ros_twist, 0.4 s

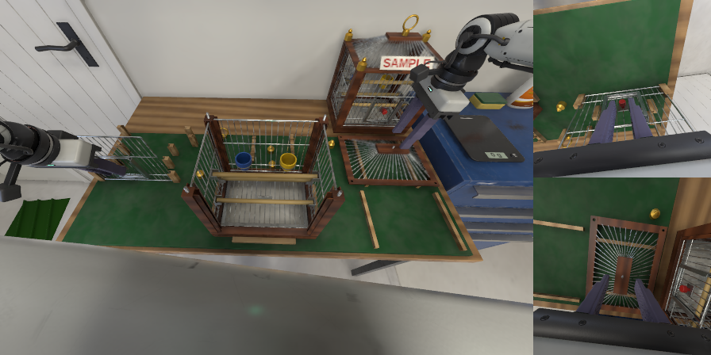R 596 -339 935, 0 0 -100, 100 9 0, 54. L 386 455 921, 37 3 -93, -11 99 -1, 26. Base. Head 7 57. Camera 139 9 1350, 54 7 -84, 12 -99 0

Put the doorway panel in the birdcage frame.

right_twist: {linear: {x: 0.000, y: 0.000, z: 0.000}, angular: {x: 0.00, y: 0.00, z: 0.00}}
right_gripper: {position: 0.054}
left_twist: {linear: {x: -0.009, y: 0.003, z: 0.214}, angular: {x: -0.05, y: 0.12, z: 0.44}}
left_gripper: {position: 0.023}
cmd_vel: {linear: {x: 0.000, y: 0.000}, angular: {z: 0.000}}
head: {pan: 0.00, tilt: 0.00}
